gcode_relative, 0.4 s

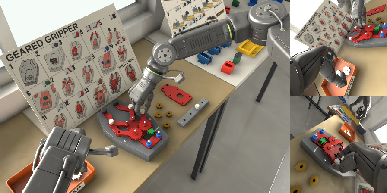R 526 -127 60, 0 0 -100, 19 98 0, 6, tips 15 26 104, 13 53 105, 6 38 53, -8 36 47, -18 35 43. L 517 129 137, 0 1 -100, -80 61 0, 32, tips 13 -9 92, 13 -70 92, 5 -37 62, -8 -34 56, -18 -32 50. Base. Camera 199 316 701, 40 -56 -72, -80 -59 1

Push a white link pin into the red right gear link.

T1 G91 G1 X1.1 Y-0.1 Z4.5 A0.0 B0.0 C0.0 S9.1
T1 M100 (thumb) -0.1 -0.2 0.0
T1 M100 (index) -1.0 1.7 0.0
T2 G91 G1 X0.0 Y0.0 Z0.0 A0.0 B0.0 C0.0 S31.8
